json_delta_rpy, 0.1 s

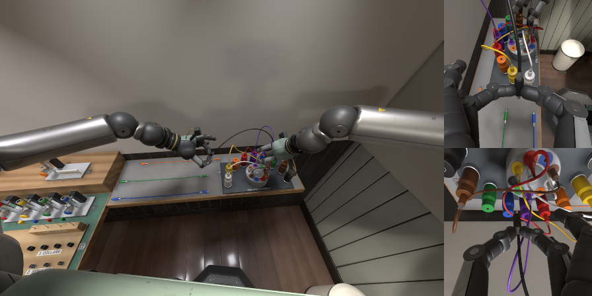R 574 -166 1032, 50 20 -84, -34 94 3, 1, tips 0 -10 145, 23 57 147, 0 9 147, -23 49 147. L 523 82 1055, 21 -75 -63, -98 -19 -9, 4, tips 0 12 128, 23 -78 145, 0 -9 130, -23 -86 142. Base. Camera 135 7 1513, 69 6 -72, 8 -100 0

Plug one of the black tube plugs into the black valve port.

{"right": {"position": {"x": 0.0, "y": 0.0, "z": -7.7}, "grip": 0.00}, "left": {"grip": 0.00}}
